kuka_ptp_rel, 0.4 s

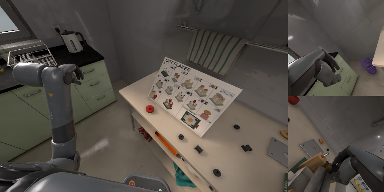R joints 1 2 73 142 15 -91 -33, 190 -629 147, 1 -39 -92, 78 -57 25, 23, tips 16 25 123, 25 64 125, 6 65 125, -14 43 56. L joints 9 20 22 136 14 -93 8, 498 421 226, 33 10 -94, -91 -24 -34, 14, tips 16 -31 123, 25 -62 124, 6 -62 124, -13 -40 66. Torso joints 603. Base. Camera 128 12 558, 68 11 -73, 16 -99 0

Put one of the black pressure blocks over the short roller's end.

R: PTP_REL {A1 0.65, A2 4.72, A3 2.33, A4 -4.02, A5 4.83, A6 -4.41, A7 2.56}
R: GRIP(8.2)
R: SET_thumb({thumb_x -0.5, thumb_y -0.7, thumb_z 0.0})
R: SET_index({index_x 0.0, index_y -0.2, index_z -0.2})
R: SET_middle({middle_x 0.0, middle_y -0.2, middle_z -1.2})
L: PTP_REL {A1 0.00, A2 -0.01, A3 -0.06, A4 0.11, A5 -0.06, A6 -0.07, A7 0.04}
L: GRIP(14.3)
